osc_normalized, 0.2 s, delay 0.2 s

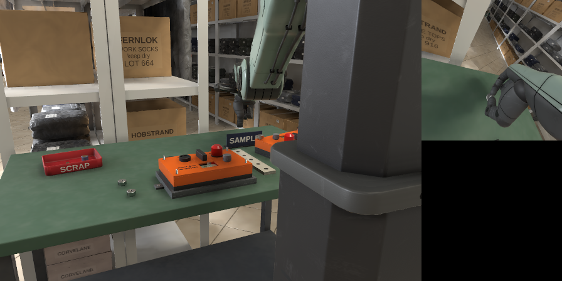R 847 -269 45, 4 -2 -100, 87 -48 5, 0, tips 22 44 128, 25 68 130, 8 54 75, -13 51 68. Base. Camera -326 281 367, 90 -33 -28, -34 -94 0

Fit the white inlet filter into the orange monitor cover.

[0.001, -0.002, 0.095, 0.000, 0.000, 0.000, 1.00, 0.000, 0.000, 0.000, 0.000, 0.000, 0.000, 0.000, 0.000, 0.000, 0.000, 0.000, 0.000, 0.000, 0.000, 0.000]
